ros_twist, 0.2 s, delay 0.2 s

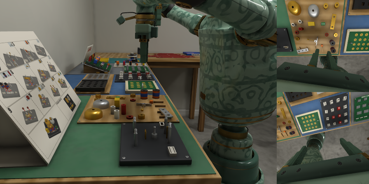R 332 -245 302, 0 0 -100, 0 -100 0, 110. L 421 97 167, 0 -1 -100, -24 -97 1, 26. Base. Camera 488 893 266, -6 -96 -27, -100 6 1

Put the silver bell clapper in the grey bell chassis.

right_twist: {linear: {x: 0.000, y: 0.000, z: 0.000}, angular: {x: 0.00, y: 0.00, z: 0.00}}
right_gripper: {position: 0.110}
left_twist: {linear: {x: 0.002, y: 0.039, z: -0.088}, angular: {x: 0.00, y: 0.05, z: 1.36}}
left_gripper: {position: 0.026}
cmd_vel: {linear: {x: 0.000, y: 0.000}, angular: {z: 0.00}}
